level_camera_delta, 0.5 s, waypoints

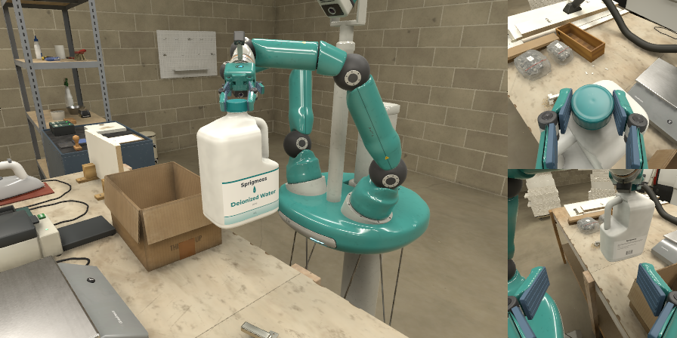R -24 134 1122, 29 20 -93, -96 3 -29, 96. L -37 116 760, -4 44 -90, -100 2 6, 46. Camera 559, 0 33 94, 100 0 0

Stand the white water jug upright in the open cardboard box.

R501500502500500500500 L446455547499540502491
